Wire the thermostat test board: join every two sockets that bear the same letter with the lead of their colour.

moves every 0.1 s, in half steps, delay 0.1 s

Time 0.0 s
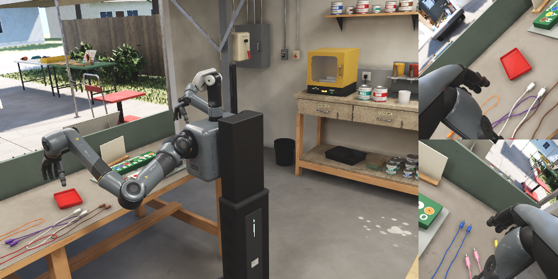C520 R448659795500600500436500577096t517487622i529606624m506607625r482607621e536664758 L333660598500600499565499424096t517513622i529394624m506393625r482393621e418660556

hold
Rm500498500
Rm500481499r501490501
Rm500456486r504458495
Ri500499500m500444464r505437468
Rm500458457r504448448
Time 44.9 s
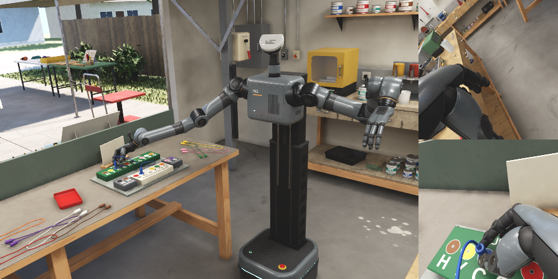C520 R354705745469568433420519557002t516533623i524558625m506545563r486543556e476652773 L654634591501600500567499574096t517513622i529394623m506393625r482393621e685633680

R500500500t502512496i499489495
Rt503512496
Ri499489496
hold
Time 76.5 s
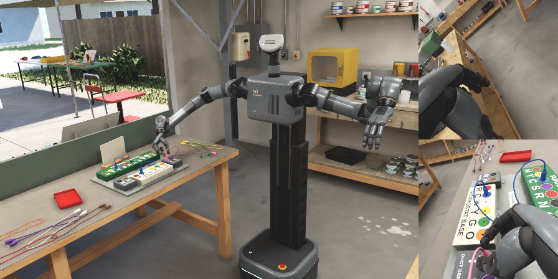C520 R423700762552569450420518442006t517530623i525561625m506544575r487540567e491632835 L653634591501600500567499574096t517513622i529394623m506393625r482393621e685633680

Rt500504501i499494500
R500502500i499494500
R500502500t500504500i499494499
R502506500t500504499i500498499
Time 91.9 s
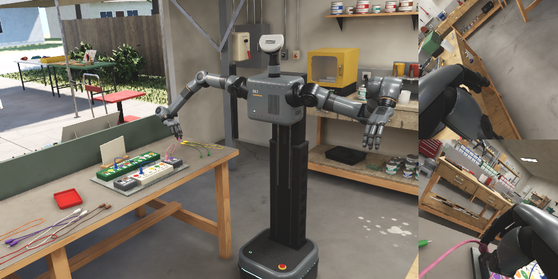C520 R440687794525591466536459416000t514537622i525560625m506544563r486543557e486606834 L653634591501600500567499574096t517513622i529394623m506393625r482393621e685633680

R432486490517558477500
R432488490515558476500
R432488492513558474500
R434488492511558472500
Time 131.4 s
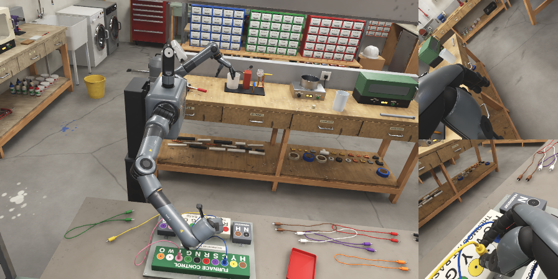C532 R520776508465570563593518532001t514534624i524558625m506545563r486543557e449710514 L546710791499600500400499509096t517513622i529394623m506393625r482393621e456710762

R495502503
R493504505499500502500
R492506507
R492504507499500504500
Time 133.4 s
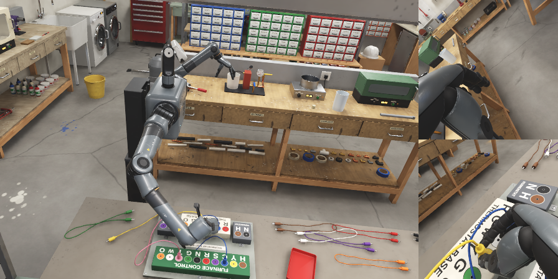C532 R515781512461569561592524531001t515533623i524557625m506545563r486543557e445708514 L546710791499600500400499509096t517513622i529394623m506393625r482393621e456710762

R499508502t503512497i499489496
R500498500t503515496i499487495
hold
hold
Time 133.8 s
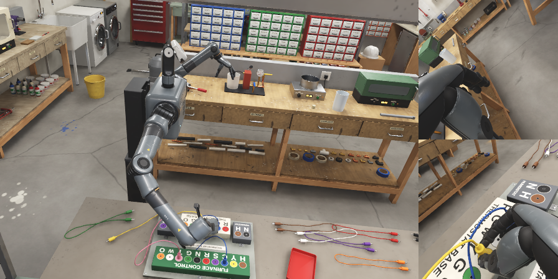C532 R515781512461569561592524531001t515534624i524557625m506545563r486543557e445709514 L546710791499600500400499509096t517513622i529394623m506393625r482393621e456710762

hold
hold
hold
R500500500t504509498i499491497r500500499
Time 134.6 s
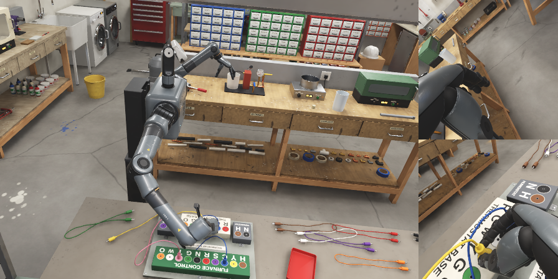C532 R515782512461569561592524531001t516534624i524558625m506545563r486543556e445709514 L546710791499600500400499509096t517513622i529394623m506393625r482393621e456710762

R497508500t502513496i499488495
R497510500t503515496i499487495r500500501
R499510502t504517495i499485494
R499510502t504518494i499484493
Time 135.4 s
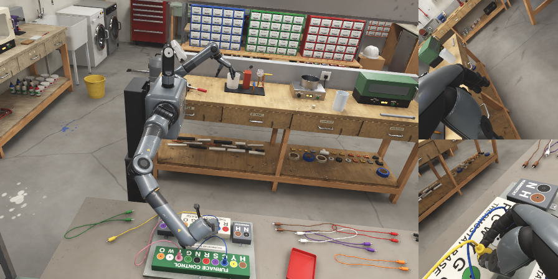C532 R515782512461569561592524532000t515534624i524557625m506545563r486543557e446709514 L546710791499600500400499509096t517513622i529394623m506393625r482393621e456710762

hold
hold
hold
R499504502
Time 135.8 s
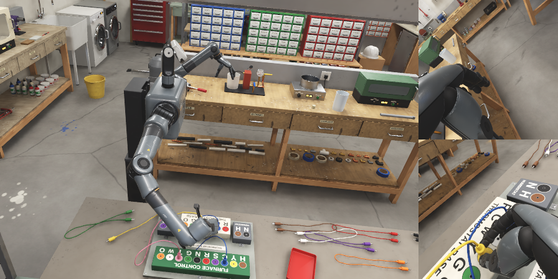C532 R515782512461569561592524531000t514535623i524557625m506545563r486543557e446709514 L546710791499600500400499509096t517513622i529394623m506393625r482393621e456710762

R499506502
hold
R499508502
R499510502
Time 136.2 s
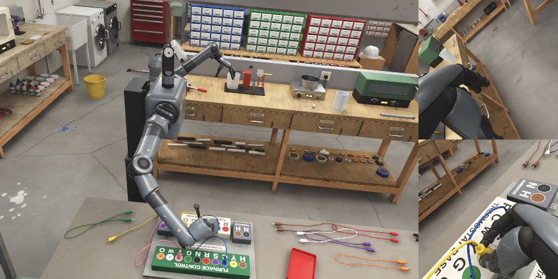C532 R515782512461569561592524531000t514535623i524557625m506545563r486543557e446709514 L546710791499600500400499509096t517513622i529394623m506393625r482393621e456710762

R499512502
R499514502
R500500500
hold
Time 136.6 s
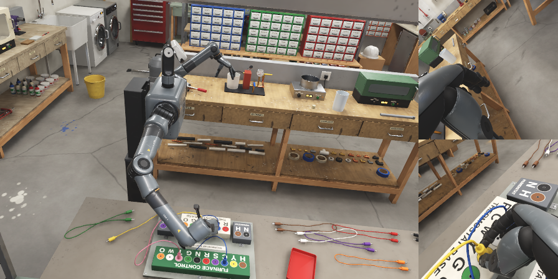C532 R515783512461569561592524532000t514534623i524557625m506545563r486543557e446710515 L545710791499600500400499509096t517513622i529394623m506393625r482393621e456710762

Rt506519493i499482492
hold
hold
hold
Rt505514496i499486494
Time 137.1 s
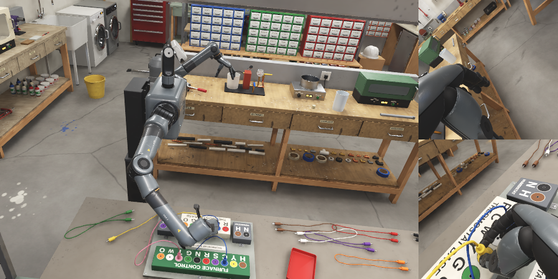C532 R515783512461569561592524531000t514535623i524557625m506545563r486543557e446709514 L546710791499600500400499509096t517513622i529394623m506393625r482393621e456710762

Rt502505499i500495498
R499500502t500499500i500501500
Rt500499500i500501500
Rt500499500i500502500
Rt500498500i500502500
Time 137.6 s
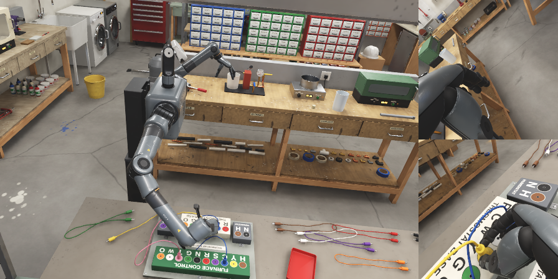C532 R515783512461569561592524531003t513532623i525559625m506545563r486543557e446709514 L546710791499600500400499509096t517513622i529394623m506393625r482393621e456710762

Rt500496500i500504500
hold
Rt501498500m500499502r500499501
Rt502500500m500499505r500499505
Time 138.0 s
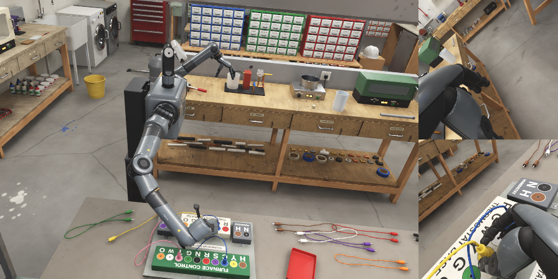C532 R515783512461569561592524531008t513529623i525563625m506545563r486543557e446709514 L546710791499600500400499509096t517513622i529394623m506393625r482393621e456710762

Rt503501500m500500506r500498506
R500498500m500500506r500498507
R500496500m500500506r500499505
R500488500501500498500m500499505
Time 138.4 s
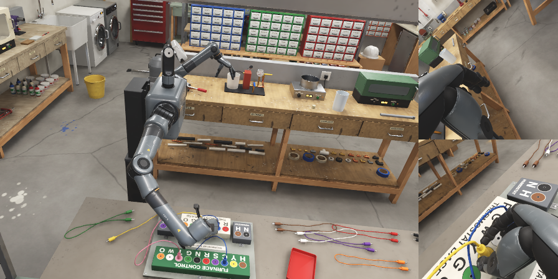C532 R515782512461569561592524531008t516529624i525563625m506544570r487540564e445709514 L546710791499600500400499509096t517513622i529394623m506393625r482393621e456710762

R499478502502500494500r500500502
R497472503505500491500
R496474502505500494500m500500501
R499484502504500495500
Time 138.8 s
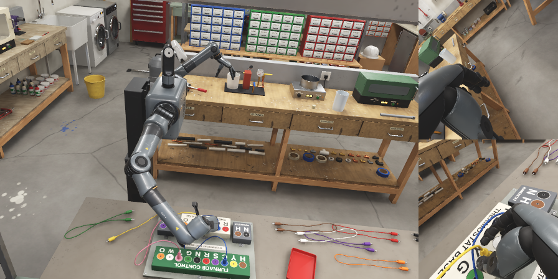C532 R515778512464570562593520532007t516529624i525563625m506543574r487540566e443707514 L546710791499600500400499509096t517513622i529394623m506393625r482393621e456710762

hold
hold
hold
hold
Rt501503500i500497500
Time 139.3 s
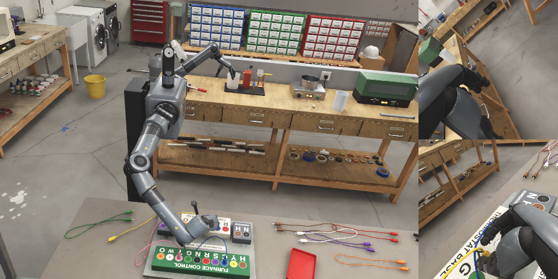C532 R515776512465569563593518532007t516529624i525563625m506544575r487540566e442707515 L546710791499600500400499509096t517513622i529394623m506393625r482393621e456710762

Rt500505500i499494500
R500502500
R500504500t500504500i499494500
Rt500504500i499494500
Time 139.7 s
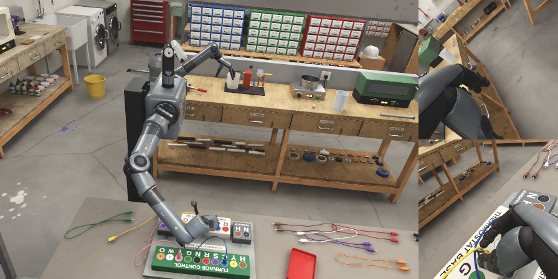C532 R515777513465569563593518532000t517534624i524558625m506544575r487540566e443707515 L546710791499600500400499509096t517513622i529394623m506393625r482393621e456710762

R500502500t500504500i499494500
R500502500t500501500i500497499
R499506502t501505498i500493497m500500499r500500499
R499512502t501513496i499486495m500500497r500500497
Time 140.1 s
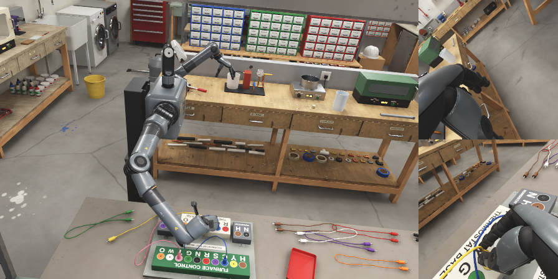C532 R515777512465569563593518532000t517535624i524553626m506544575r487540566e443707515 L546710791499600500400499509096t517513622i529394623m506393625r482393621e456710762

R500514500t502516495i499485494
R498516499m500500497r500500497
R498520499m500500497r500500497
R498522499t501515495m500500497r500500497
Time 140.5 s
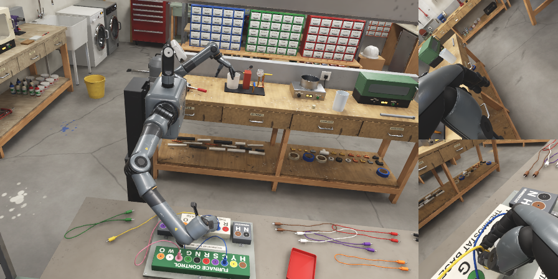C532 R515779513465569563593518532000t517536624i524551625m506544571r487540563e443708515 L545710792499600500400499509096t517513622i529394623m506393625r482393621e456710762

R500520497m500500497r500500497
R498524499
R498528499m500500497r500501497
R497534497
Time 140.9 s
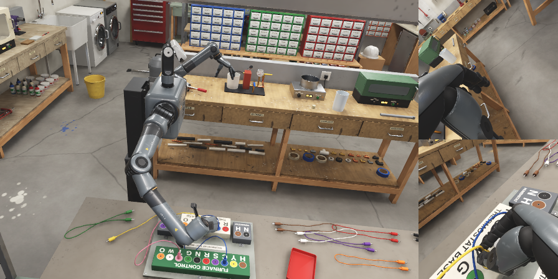C532 R515779513465569563593518532000t518535624i524550625m506544568r487540560e444709515 L545710792500600500400500509096t517513622i529394623m506393625r482393621e456710762

R504504495500500500500
Rm500500497r500501499
hold
hold
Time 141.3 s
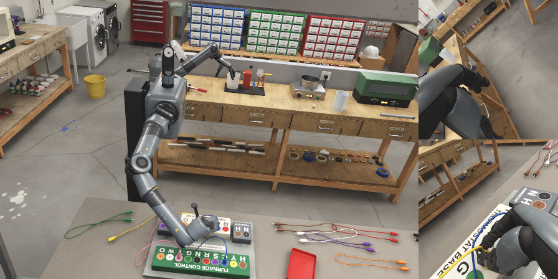C532 R515779513465569563593518533000t518535624i524550625m506544565r487542557e444709515 L545710791499600500400499509096t517513622i529394623m506393625r482393621e456710762

Rm500501499r500501499
hold
R503502497
hold
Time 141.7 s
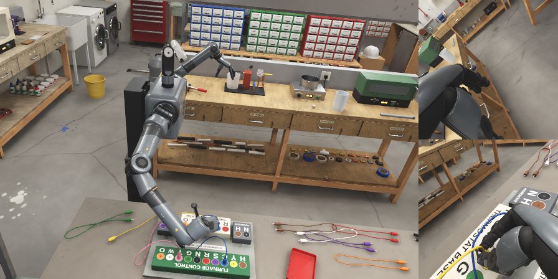C532 R515779513465569563593518532000t517535624i524550625m506545563r486543557e444709515 L545710792499600500400499509096t517513622i529394623m506393625r482393621e456710762

R503502497500500500500
hold
R501500498
hold
hold
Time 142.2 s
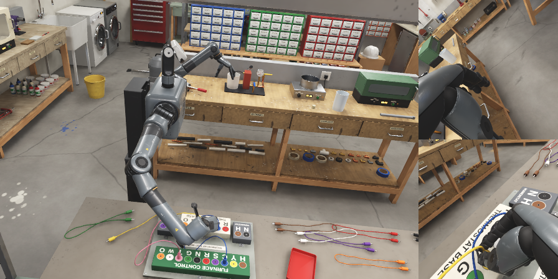C532 R515779513464569563593518533000t517535624i524550625m506545563r486543556e444708515 L545710791499600500400499509096t517513622i529394623m506393625r482393621e456710762

hold
hold
R501500498
hold
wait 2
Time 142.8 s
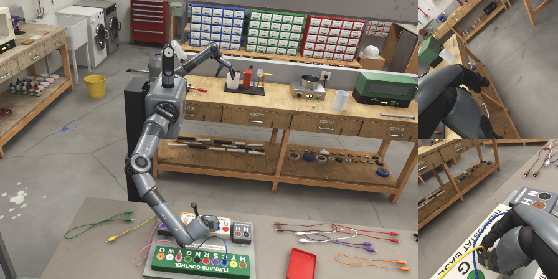C532 R515779513465569563593518533000t516536623i524550625m506545563r486543556e443708515 L545710791499600500400499509096t517513622i529394623m506393625r482393621e456710762

Rt502514496i499489495
Rt502507498i500497498m500499504r500499503
Rt501497499i501508500m500498508r500498508
Rt500493500i501513500m500500507r500499507
Rt500492500i501513500m500500506r500499506
Rt500494500m500501505r500499504
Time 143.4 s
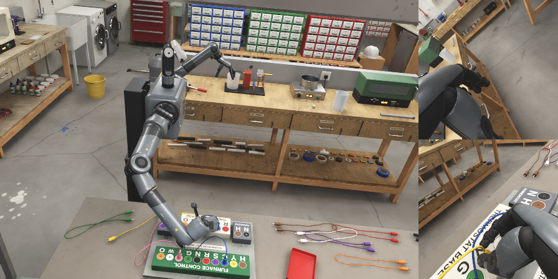C532 R515779512465569563593518532003t517532623i525559624m506544570r487541563e443708515 L546710791499600500400499509096t517513622i529394623m506393625r482393621e456710762

Ri500503500
R499500502t500499500
Rt500501500
hold
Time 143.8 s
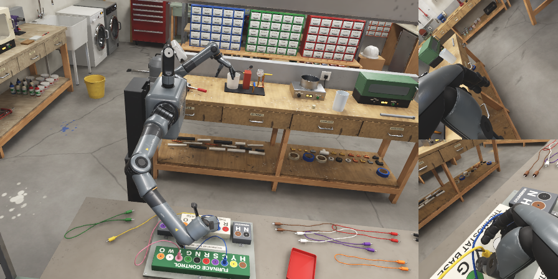C532 R515779513465569563593518533010t517528623i525565624m506544575r487540567e444708515 L546710791499600500400499509096t517513622i529394623m506393625r482393621e456710762

R503494493
R513480477
R521456465501496498500
R516426467501486493500
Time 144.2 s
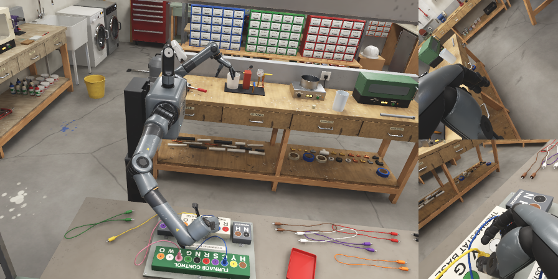C532 R517776510465569563593518533009t517529623i525565624m506544575r487540567e445708514 L546710791499600500400499509096t517513622i529394623m506393625r482393621e456710762

R506418477500472487500
R492448488501456483500
R481482495502444478500
R480496496505440475500
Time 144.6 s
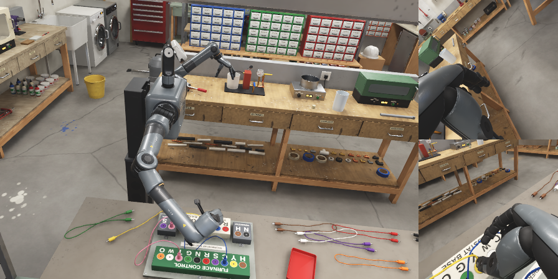C532 R516763505458573553583508555009t517529623i525565624m506544575r487540567e451703512 L546710791499600500400499509096t517513622i529394623m506393625r482393621e456710762

R480498496506440474500
R477498497507440475500
R477498497509438476500e532498498
R477496497510438478500e532480495
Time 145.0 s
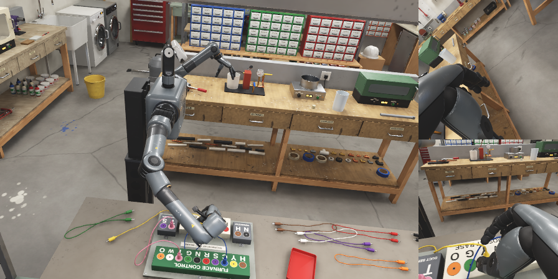C532 R512763504452580536551492586009t517529623i525565624m506544575r487540567e457705512 L546710791499600501400499509096t517513622i529394623m506393625r482393621e456710762

R477496497512440479500e528466494
R477496497515440479500e525468495
R478498495516440480500e525464497
R477498494516440480500e529450495
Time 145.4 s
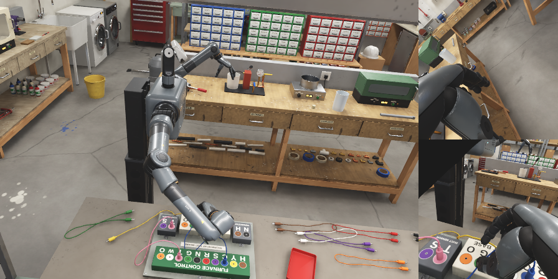C532 R507763502453586522505478597009t517529623i525565624m506544575r487540567e464699511 L546710791499600500400499509096t517513622i529394623m506393625r482393621e456710762

R475496493518442481500e529446495
R474498494521442484500e524452499
R475498495521440486500e522460502 Le500500500
R475498495521440486500e519464502
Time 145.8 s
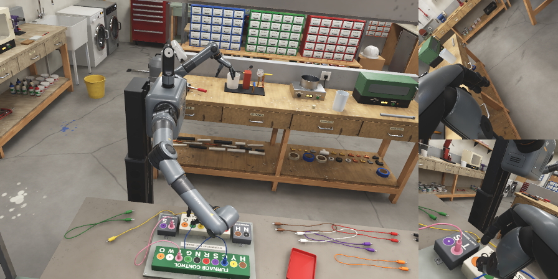C532 R502762501457589514460468586009t517529623i525565624m506544575r487540567e469689510 L546710791499600501400499509096t517513622i529394623m506393625r482393621e456710762

R474500494523440488500e512470502
R475500493523440490500e503474503
R477500494523440493500
R477500494525440495500
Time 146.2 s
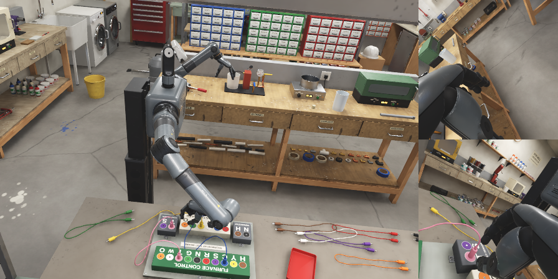C532 R497762499460591510425461553009t517529623i525565624m506544575r487540567e471682511 L546710791499600501400499509096t517513622i529394623m506393625r482393621e456710762

R477500494527440496500
R478498495527440499500
R478500495526440500500
R477500494524440502500
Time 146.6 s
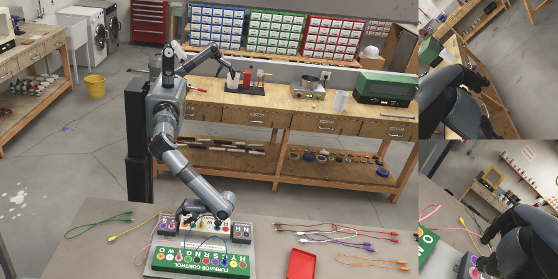C532 R492762498458590508410457506009t517529623i525565624m506544575r487540567e469678511 L546710791499600501400499509096t517513622i529394623m506393625r482393621e456710762

R478500495525440505500
R478500495526442506500
R478502495525442507500
R478502495524440509500
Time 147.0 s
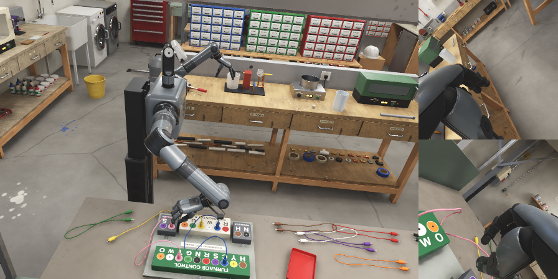C532 R487762497452588505419458459009t517529623i525565624m506544575r487540567e466674512 L546710791499600500400499509096t517513622i529394623m506393625r482393621e456710762

R478502495524440512500
R478500495523440513500
R480502496521440515500
R480502496520440516500
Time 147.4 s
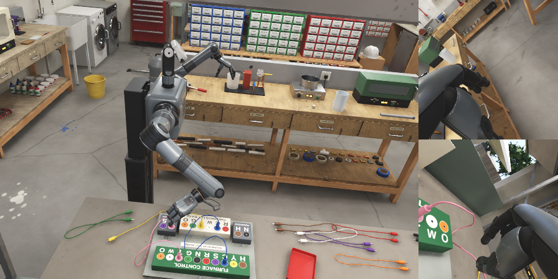C532 R482762495444583496451463421009t517529623i525565624m506544575r487540567e461668513 L546710791499600501400499509096t517513622i529394623m506393625r482393621e456710762

R477502497519442518500
R477502497516442518500
R478504498516444518500
R481504498513450516500
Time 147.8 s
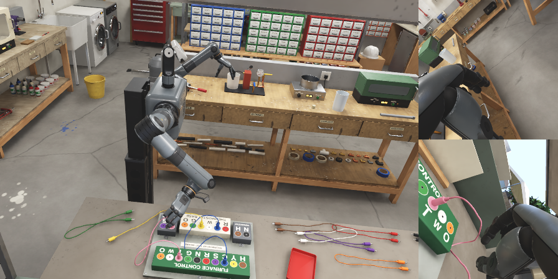C532 R477763494439576480495471405009t517529623i525565624m506544575r487540567e456662515 L546710791499600501400499509096t517513622i529394623m506393625r482393621e456710762

R484502497510460513500e477480512
R488500498507470511500
R493500499505480507500
hold
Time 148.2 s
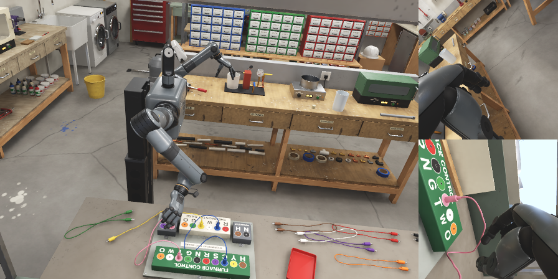C532 R474763493439572468524478405009t517529623i525565624m506544575r487540567e452658518 L546710791499600500400499509096t517513622i529394623m506393625r482393621e456710762

hold
hold
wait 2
B495500500
B484500500
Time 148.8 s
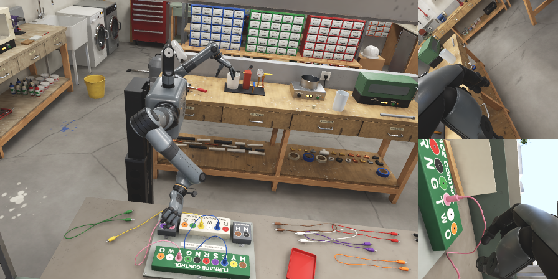C532 R474763493439572467526479406009t517529623i525565624m506544575r487540567e452657518 L546710791499600500400499509096t517513622i529394623m506393625r482393621e456710762

B470500500
B457500500
B447500500
B441500500
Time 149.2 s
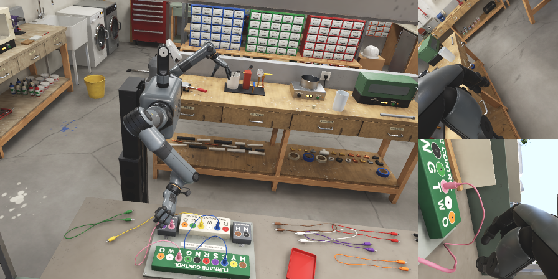C532 R464763494438572467526479406009t517529623i525565624m506544575r487540567e440657519 L536711792499600501400499509096t517513622i529394623m506393625r482393621e444710763

B438500500
B439500500
B442500500
B448500500
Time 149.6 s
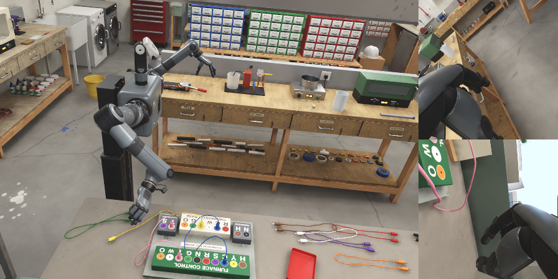C532 R436763497439572467526479406009t517529623i525565624m506544575r487540567e414657522 L508710795499600500400499509096t517513622i529394623m506393625r482393621e418710765

B457500500
B469500500
B483500500
hold
